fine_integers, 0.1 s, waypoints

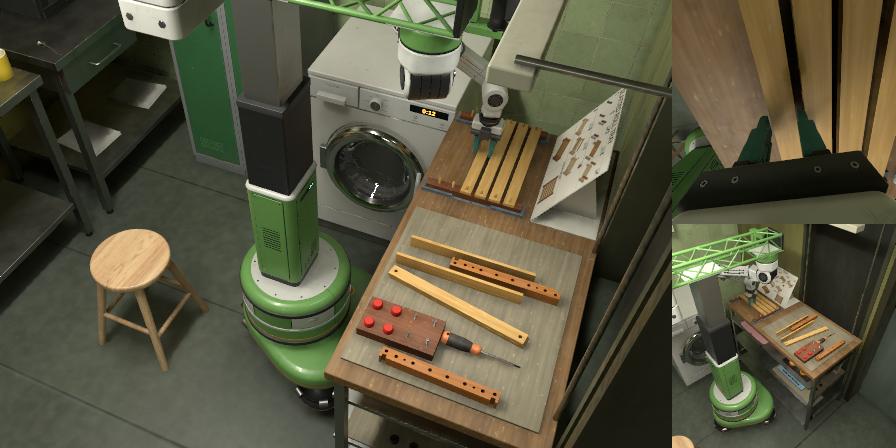R 443 387 902, 0 0 -100, 100 0 0, 38. Base. Camera 673 -1288 2311, -28 62 -73, 91 40 -1
44302,38699,90228,22219,22192,48,3786,0,0,0

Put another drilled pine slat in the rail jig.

44309,38714,90497,22228,22190,87,4386,4,20,-1
